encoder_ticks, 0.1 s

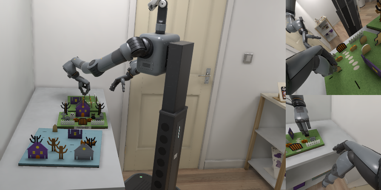R joints 26 72 -59 114 -135 27 -108, 430 -110 77, -10 52 -85, 99 2 -10, 96, tips 17 -13 122, 29 106 123, 6 107 125, -18 107 121. L joints 49 24 -39 56 85 -99 -106, 559 126 70, -3 -3 -100, 71 70 -4, 0, tips 16 -41 123, 24 -55 124, 6 -54 124, -14 -43 56. Torso joints 807. Base. Camera -810 1639 764, 47 -82 -32, -85 -52 9
2343,2863,1377,3349,513,2354,823,96,17,-13,122,29,106,123,6,107,125,-18,107,121,2603,2316,1609,2685,3014,922,840,0,16,-41,123,24,-55,124,6,-54,124,-14,-43,56,807,0,0,2048

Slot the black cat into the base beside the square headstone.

2343,2863,1377,3350,512,2355,823,96,17,-13,122,29,106,124,6,107,125,-18,107,121,2603,2317,1610,2686,3014,922,840,0,21,-67,111,23,-40,118,6,-42,117,-13,-42,57,807,0,0,2048
